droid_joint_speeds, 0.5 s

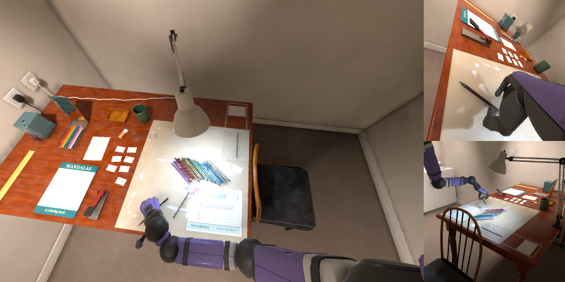R joints -4 6 85 42 -54 -1, 491 -78 21, 0 1 -100, 80 -60 0, 8, tips 18 29 104, 18 67 105, 7 36 86, -8 32 78, -18 32 70. Torso joints 407. Base. Camera 209 -63 841, 7 -46 -89, -99 -14 0

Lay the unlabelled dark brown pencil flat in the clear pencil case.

[0.01, -0.01, -0.06, -0.08, 0.05, 0.08, 0.91, 0.000, 0.000, 0.000, 0.000, 0.000, 0.000, 0.000, 0.000, 0.000, 0.000, 0.000, 0.000, 0.000, 0.000, 0.000, 0.000, 0.000, 0.000, 0.000]
